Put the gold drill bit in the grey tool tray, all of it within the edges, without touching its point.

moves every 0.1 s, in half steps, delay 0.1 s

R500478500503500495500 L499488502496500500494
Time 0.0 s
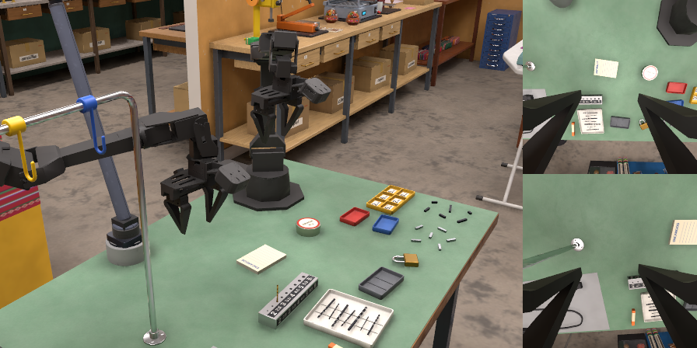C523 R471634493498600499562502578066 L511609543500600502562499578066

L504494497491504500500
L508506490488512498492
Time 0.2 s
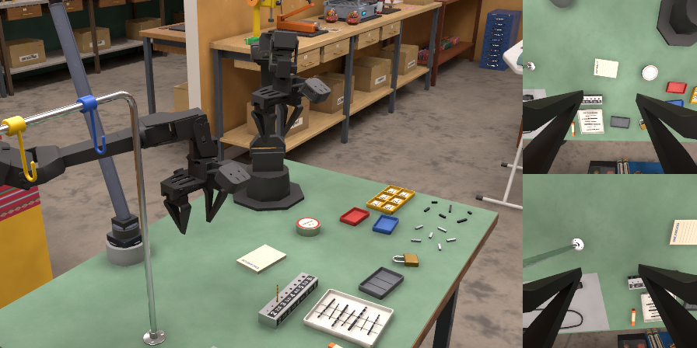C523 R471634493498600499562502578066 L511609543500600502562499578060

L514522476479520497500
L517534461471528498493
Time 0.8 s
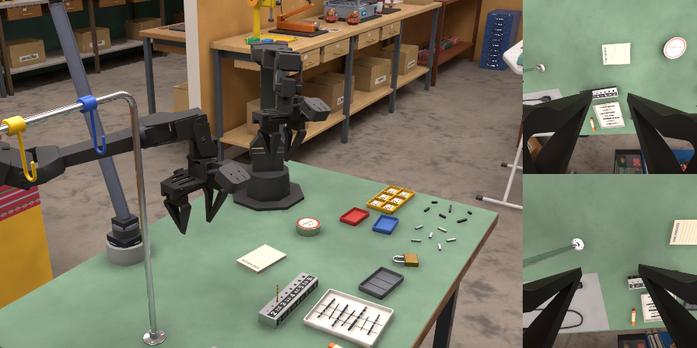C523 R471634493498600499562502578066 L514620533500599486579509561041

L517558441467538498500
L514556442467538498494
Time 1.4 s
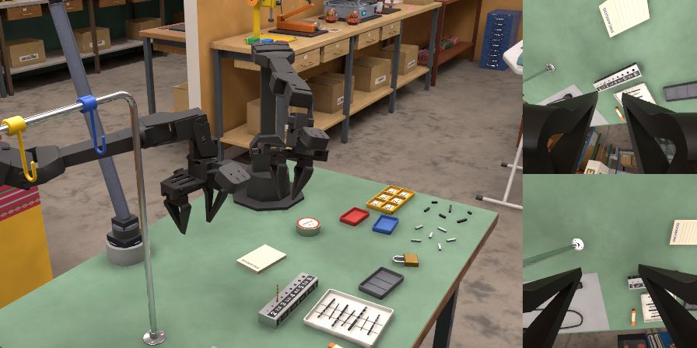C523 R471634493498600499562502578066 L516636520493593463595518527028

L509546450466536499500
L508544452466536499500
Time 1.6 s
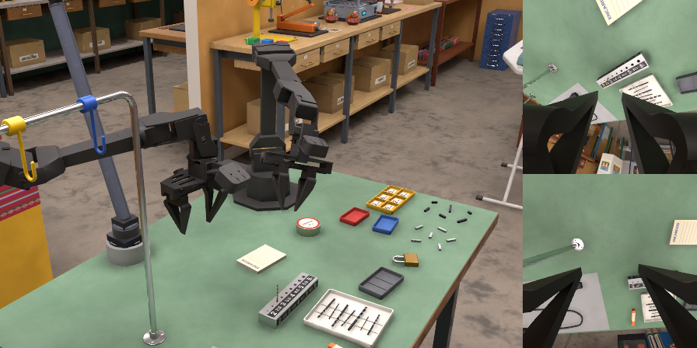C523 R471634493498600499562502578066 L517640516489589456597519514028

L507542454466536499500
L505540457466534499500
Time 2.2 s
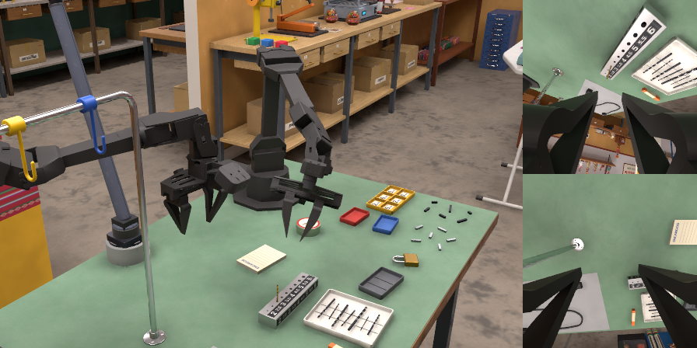C523 R471634493498600499562502578066 L517652507473576441596515475028

L502528464467534502500
L503520463465534501500
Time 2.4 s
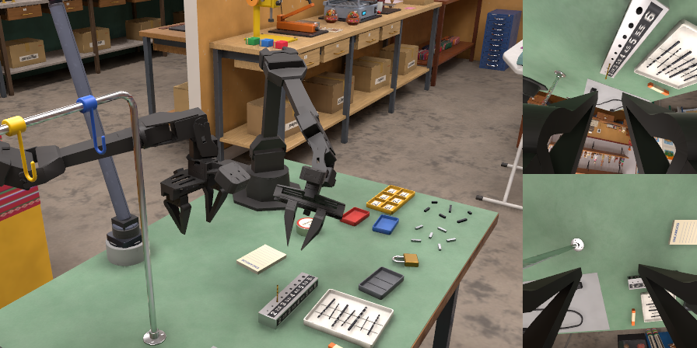C523 R471634493498600499562502578066 L517656504467571438592511463028

L502514464467534502500
L502508467468530500500
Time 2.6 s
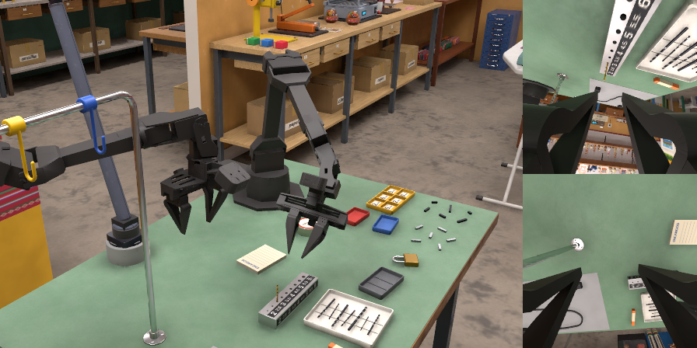C523 R471634493498600499562502578066 L516659502460566437588507452028

L503500470472526501500
L502496476477520501500
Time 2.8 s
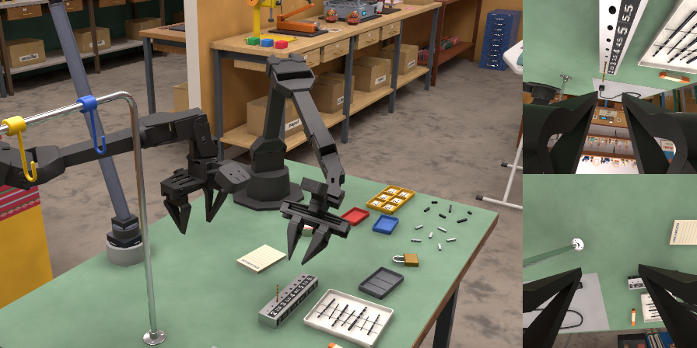C523 R471634493498600499562502578066 L516661500454562436583503444028

L502490480484512500500
L503486486488506500500
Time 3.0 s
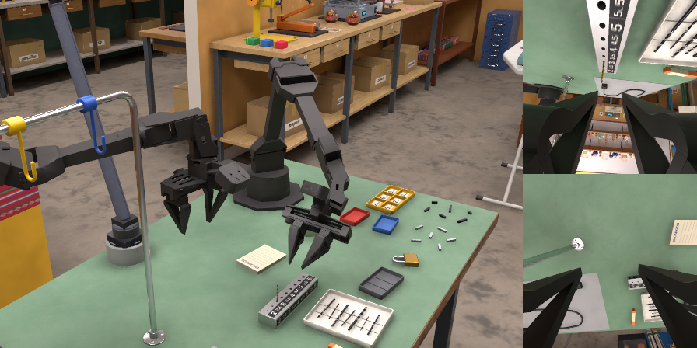C523 R471634493498600499562502578066 L516662499450558436579501439028

hold
hold
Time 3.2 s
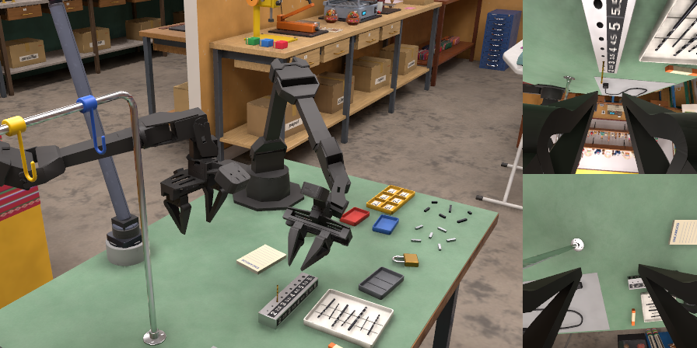C523 R471634493498600499562502578066 L515663499449557436578500438028

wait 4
L494478499496500495500
L479482504495500493500
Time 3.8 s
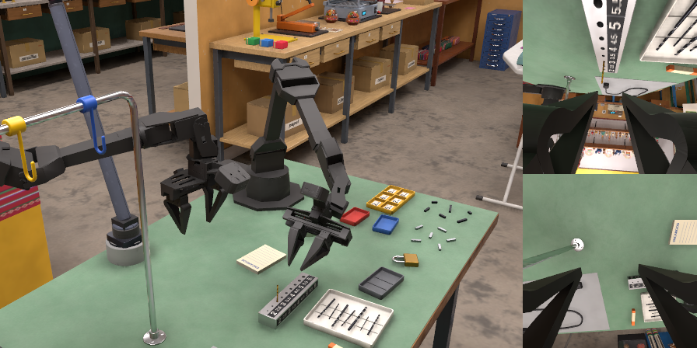C523 R471634493498600499562502578066 L515663499449557436578500437028

L471500498497500489500
L464516482496502486500
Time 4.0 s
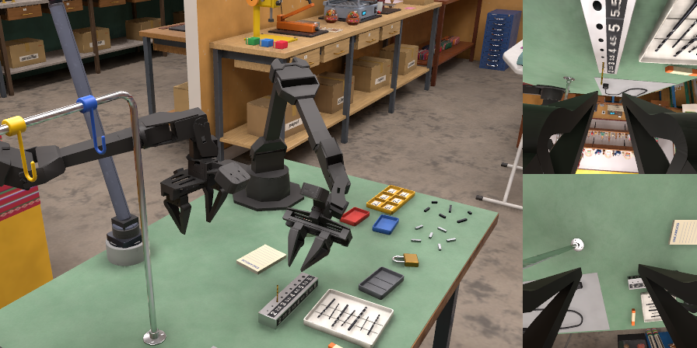C523 R471634493498600499562502578066 L515664499450558436578500438028

L466526467
L469538462
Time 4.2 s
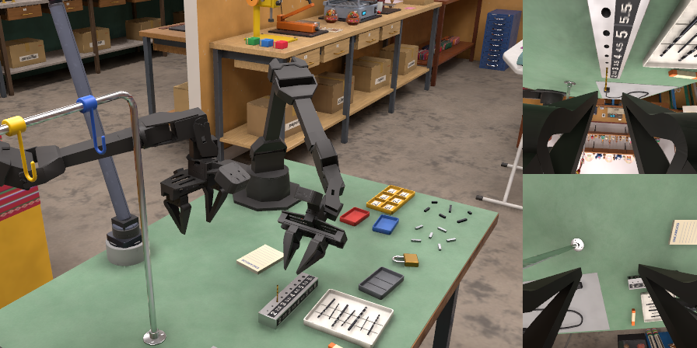C523 R471634493498600499562502578066 L512666499451560436578497438028

L473534458
L478524458
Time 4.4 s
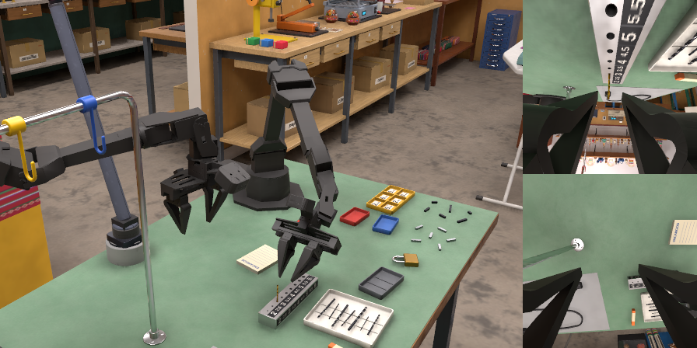C523 R471634493498600499562502578066 L510670497452561437578496437028

L479514463
L483504468
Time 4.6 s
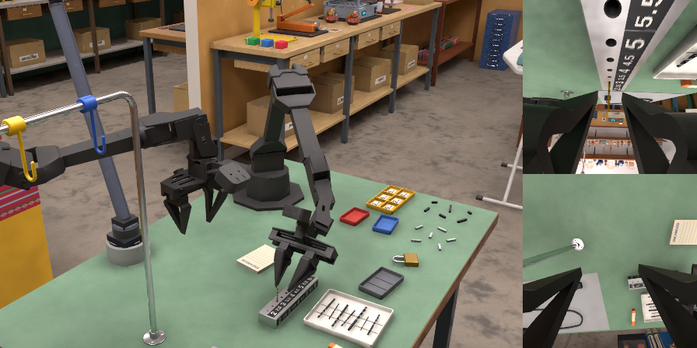C523 R471634493498600499562502578066 L508674495453561437578496437028

L489494475
hold
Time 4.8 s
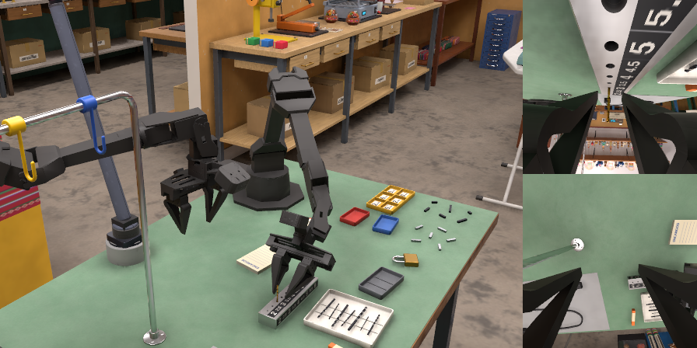C523 R471634493498600499562502578066 L507676493453561437578496437028

hold
hold
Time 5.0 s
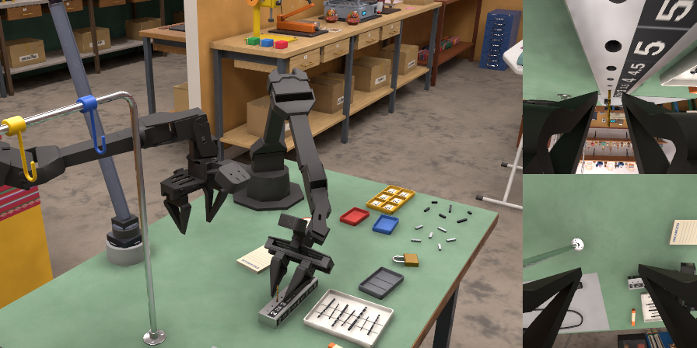C523 R471634493498600499562502578066 L506677493453561437578496437028

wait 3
L495466484492500498491
L492454482490500497472
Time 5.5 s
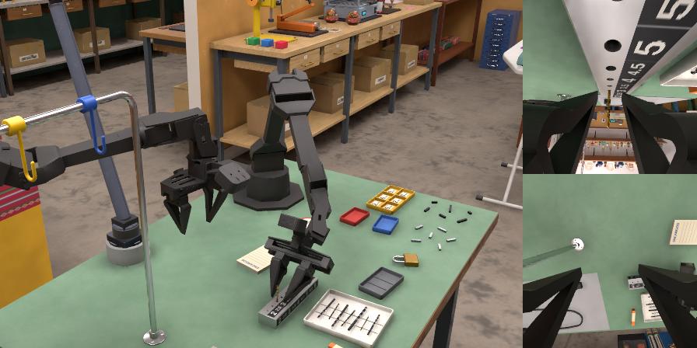C523 R471634493498600499562502578066 L506677492453561437578496437027

L490450481
hold
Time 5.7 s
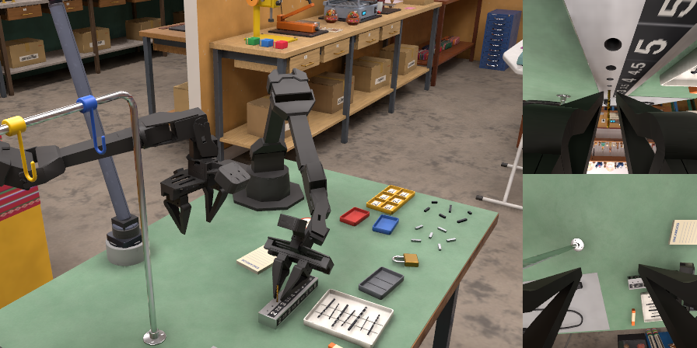C523 R471634493498600499562502578066 L506677492453562437578496438010

hold
L495448484
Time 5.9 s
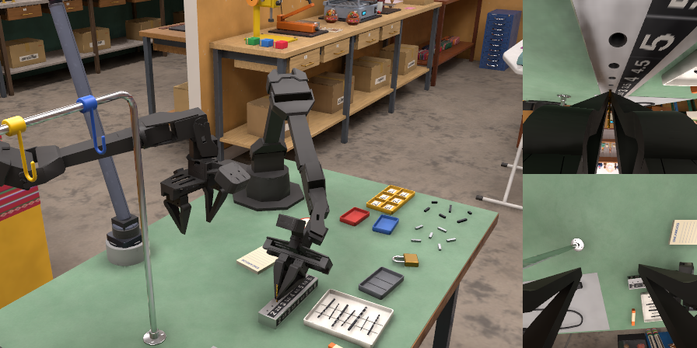C523 R471634493498600499562502578066 L505677492453562437578496438002

L495442484
L494434485
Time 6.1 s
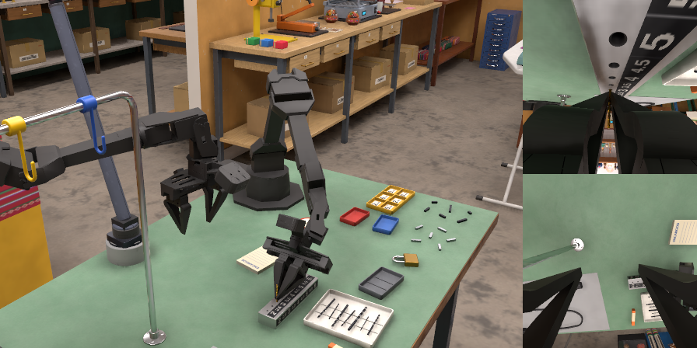C523 R471634493498600499562502578066 L505677492453562437578496438002

L493424484488502500500
L493416484
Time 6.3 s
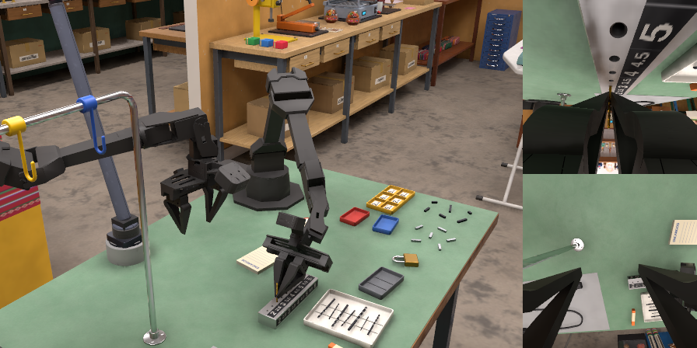C523 R471634493498600499562502578066 L505675492453562437578496438002

L493412484
L493410487489502499500
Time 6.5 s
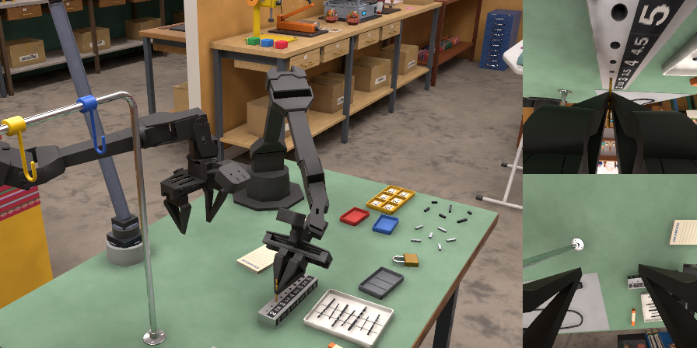C523 R471634493498600499562502578066 L505673492453562437578496438002

L493416487
L494426490
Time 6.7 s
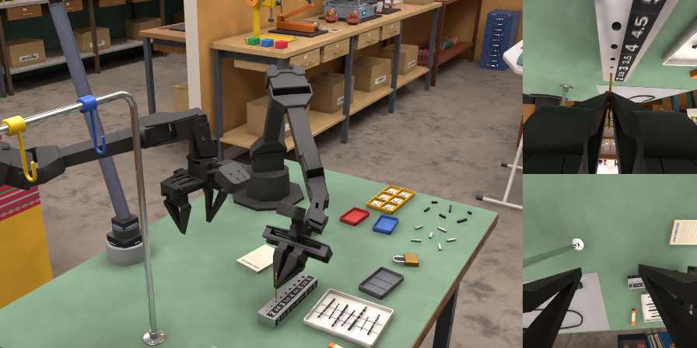C523 R471634493498600499562502578066 L505669492453562437578496438002

L495438488
hold
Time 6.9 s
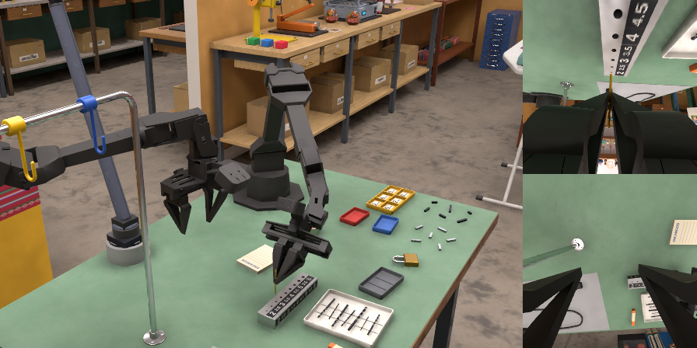C523 R471634493498600499562502578066 L505667492453562437578496438002

hold
hold
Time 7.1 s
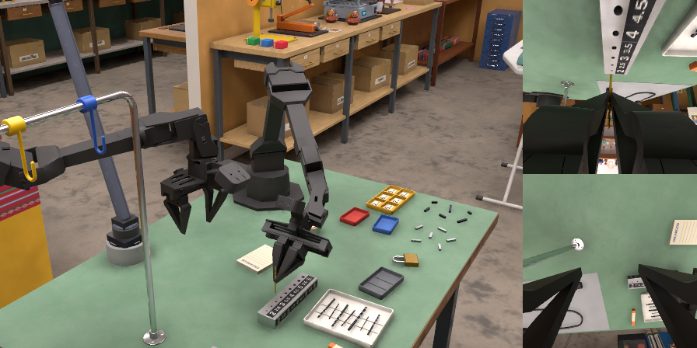C523 R471634493498600499562502578066 L505667492453562437578496438002

L512448491497500494500
L530446496504500489500
L552442501513500480500
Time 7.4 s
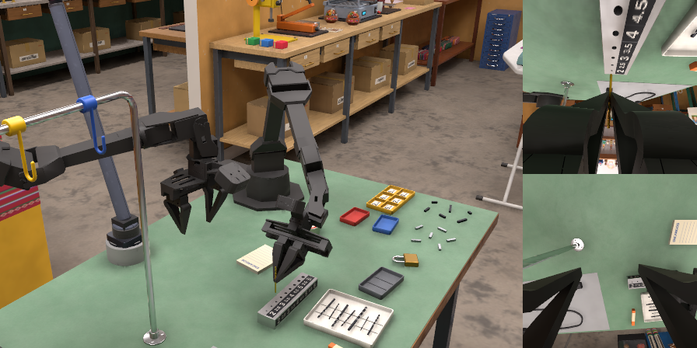C523 R471634493498600499562502578066 L505667492453562438578496438002

L573444509520500472500
L590456516525500468500
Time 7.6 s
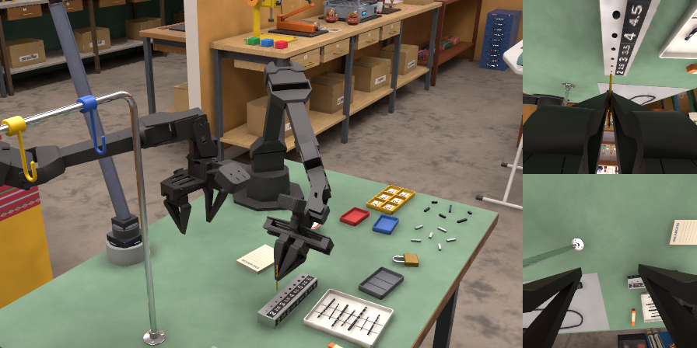C523 R471634493498600499562502578066 L507666493455567442578498437002

L598466522530500466500
L605468526531502465500
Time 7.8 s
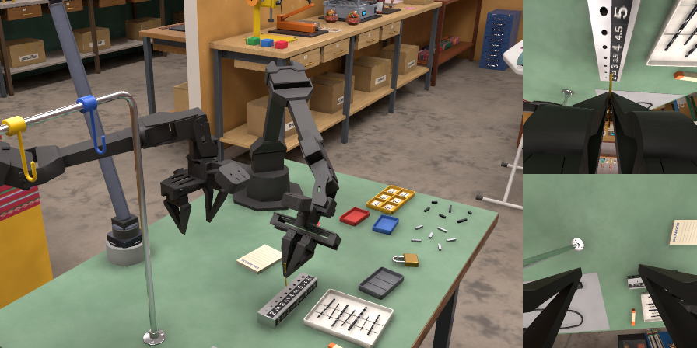C523 R471634493498600499562502578066 L513665494460575448578498437002

L612470530534502464500
L614478534537500463500
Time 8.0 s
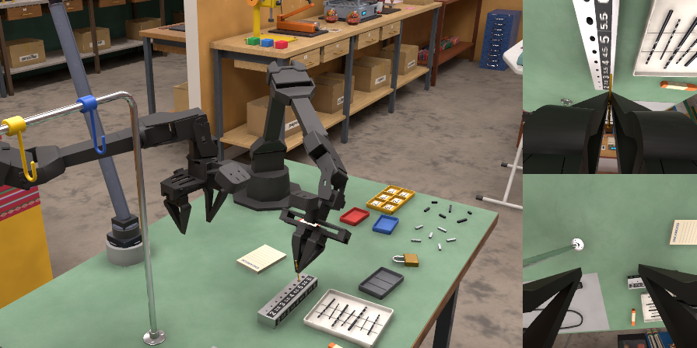C523 R471634493498600499562502578066 L520664497466583456577498437002

L616482535537500463500
L616484535536500465500
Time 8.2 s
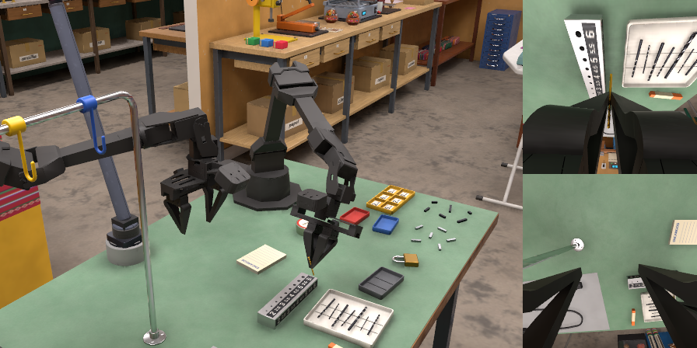C523 R471634493498600499562502578066 L528663500474590466577498436002

L614486534536500465500
L612490533537498466500
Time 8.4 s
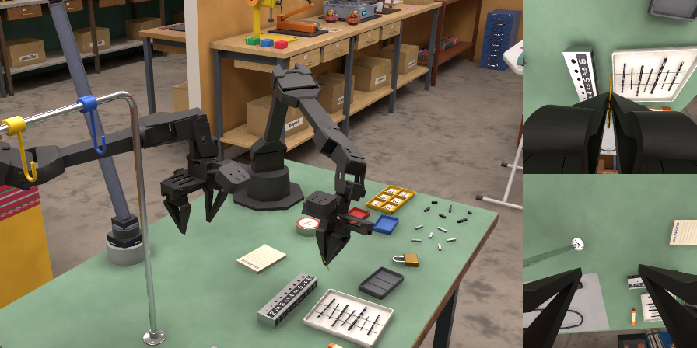C523 R471634493498600499562502578066 L536664503483596476576497435002

L607494530537498466500
L601498529535498467500
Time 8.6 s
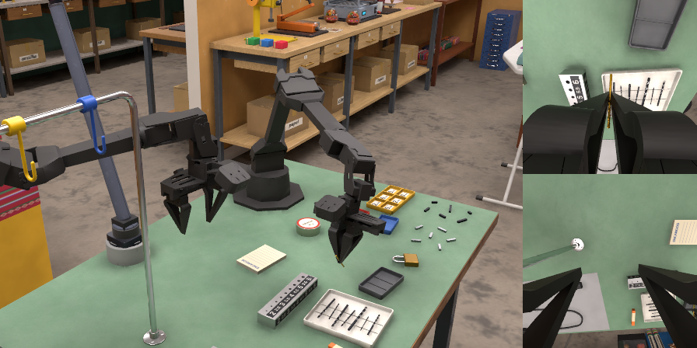C523 R471634493498600499562502578066 L545664506491599487576498435002

L595502527535498467500
L585506524535500467500
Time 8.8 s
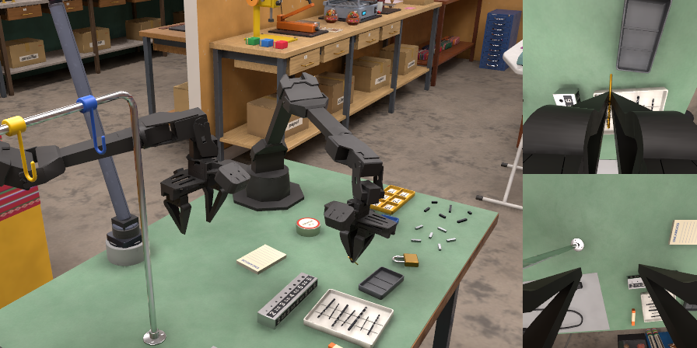C523 R471634493498600499562502578066 L552665509500600498575499434002

L575508521535500467500
L562510516532500467500
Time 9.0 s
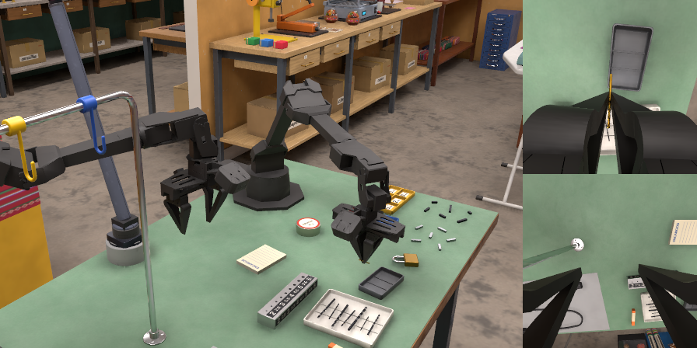C523 R471634493498600499562502578066 L559667511508599509575499434002

L549508511528500470500
L532506504523502476500
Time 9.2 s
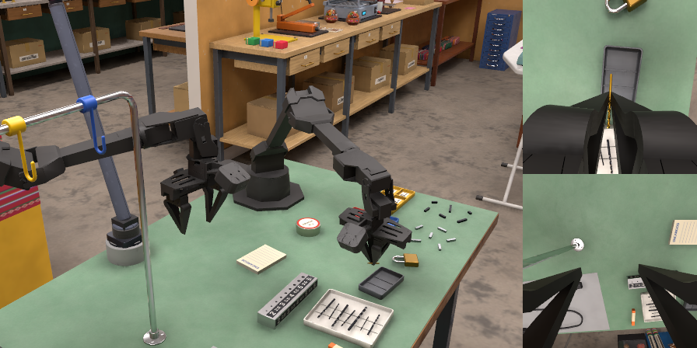C523 R471634493498600499562502578066 L564670513516597519575500434002

L520502497515502481500
L512494495508500486500
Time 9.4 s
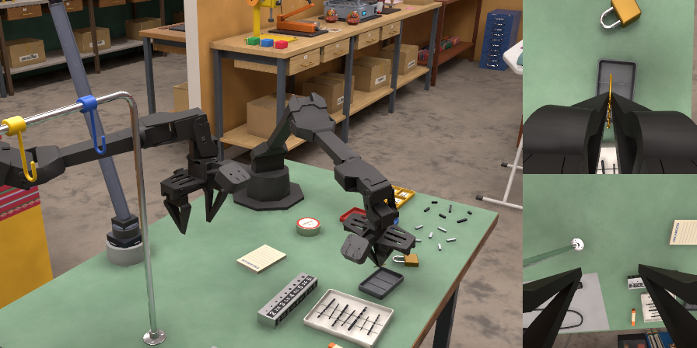C523 R471634493498600499562502578066 L567672515523594527575501434002

L507488492
hold
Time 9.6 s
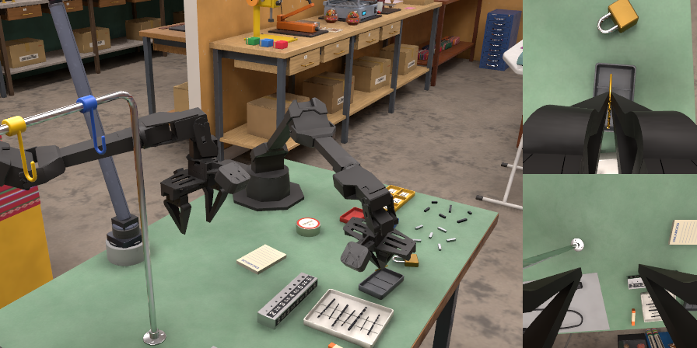C523 R471634493498600499562502578066 L568673515526591531575501434002

hold
hold
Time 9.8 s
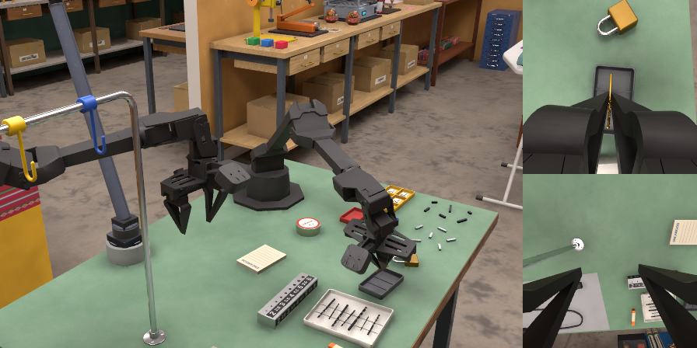C523 R471634493498600499562502578066 L569673515527591532575501434002

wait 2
L500498488499504493500
L500514488501506489500
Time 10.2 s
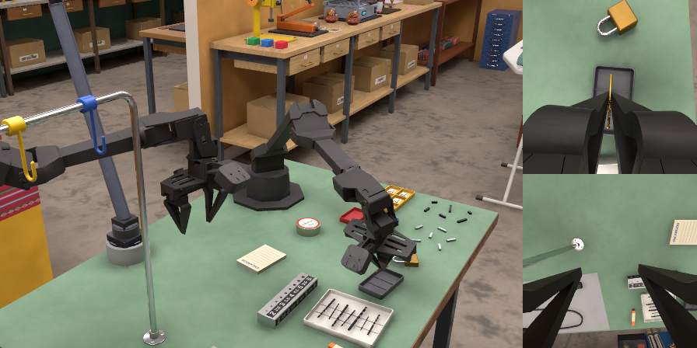C523 R471634493498600499562502578066 L569673515527591532575501434002

L501524487501508487500
L498524487
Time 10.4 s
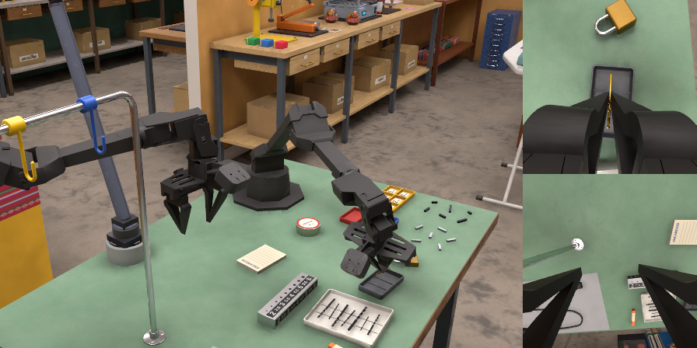C523 R471634493498600499562502578066 L569675515530590533574500433002

L498518492499504493500
L500510496
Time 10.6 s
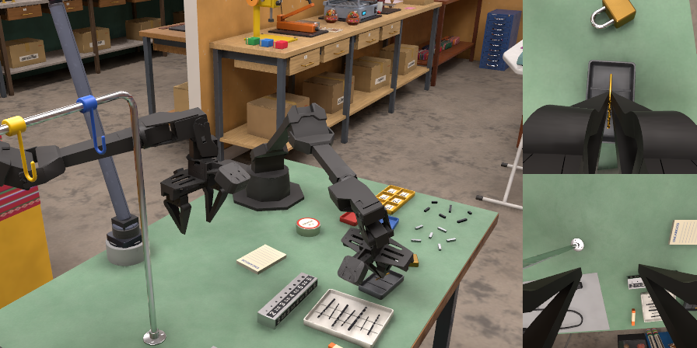C523 R471634493498600499562502578066 L569678514533589532573498432002

hold
L500494496
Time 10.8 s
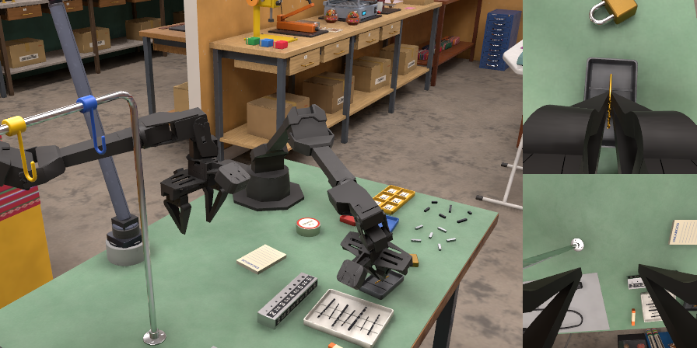C523 R471634493498600499562502578066 L569680514533588533573498431002

hold
hold
L500490496497502498511
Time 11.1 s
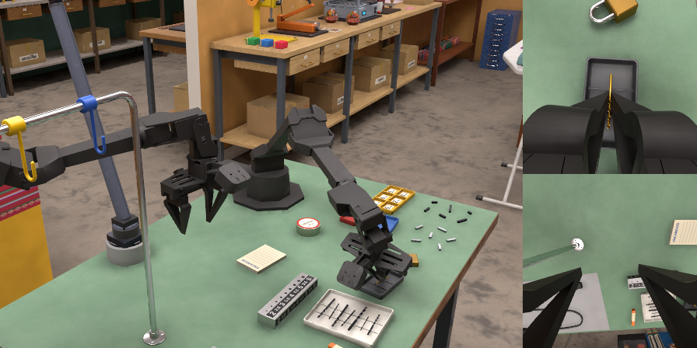C523 R471634493498600499562502578066 L569680514533588533573498431002

hold
hold
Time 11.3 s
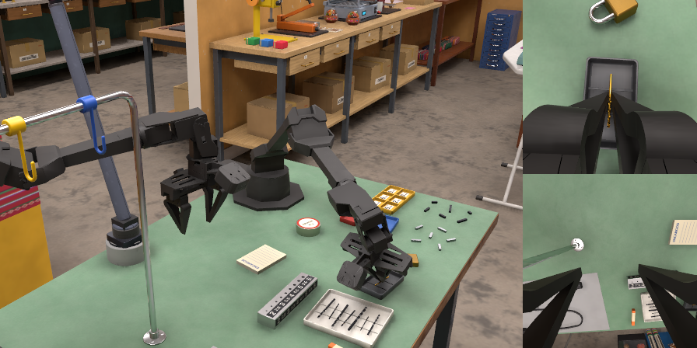C523 R471634493498600499562502578066 L569680514533588533573498431008

L501486494497500498500
L500468491495500497500
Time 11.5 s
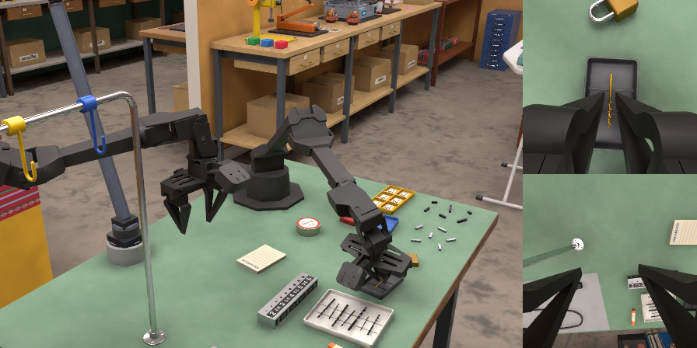C523 R471634493498600499562502578066 L569681514534588533572498431012

L502436488490500497500
L501402487489502496514
L501370487
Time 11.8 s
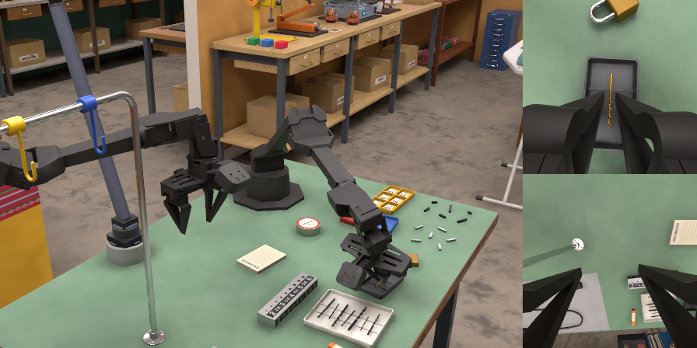C523 R471634493498600499562502578066 L569681515534588534573499431013

L498340492487502495538
L494326503
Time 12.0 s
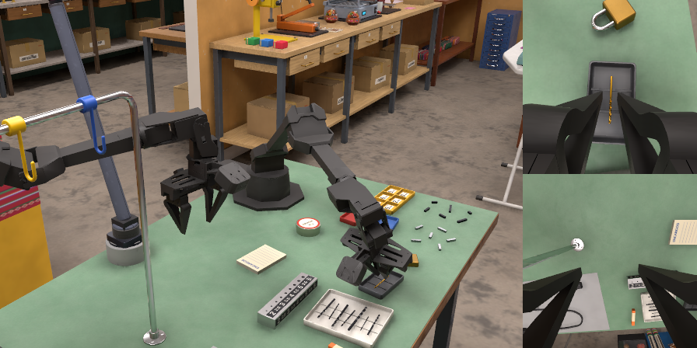C523 R471634493498600499562502578066 L569676515534588533572499431022

L489332517491500495522
L482350529
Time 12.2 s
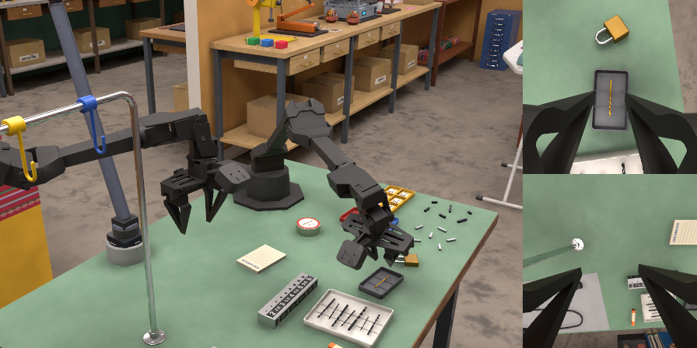C523 R471634493498600499562502578066 L569666515534588533572498431040

L480380528493500496500
L484416521
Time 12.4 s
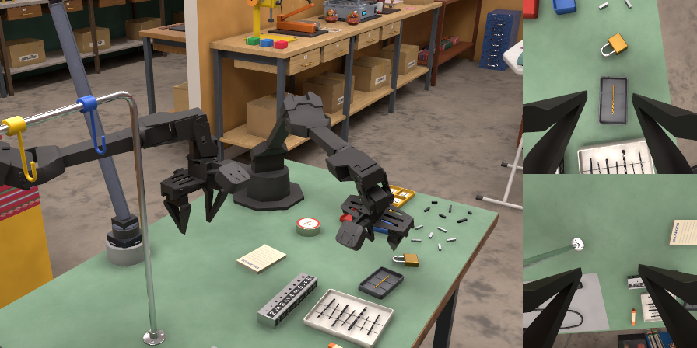C523 R471634493498600499562502578066 L568657517534588533573498431052

hold
hold
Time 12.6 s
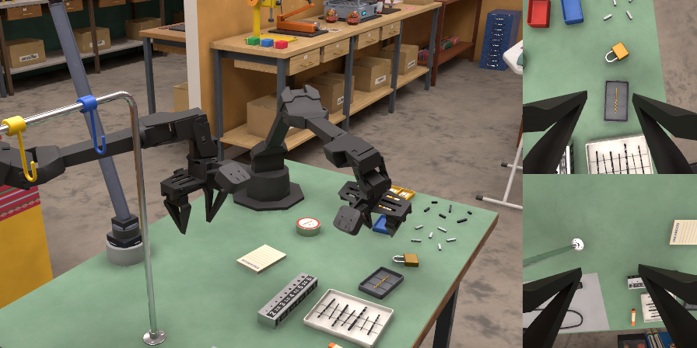C523 R471634493498600499562502578066 L567651519534588533573497431053

hold
hold
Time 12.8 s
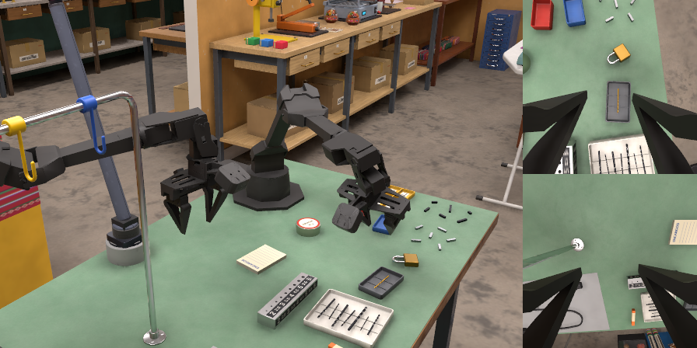C523 R471634493498600499562502578066 L566651520534588533573498431053

hold
hold
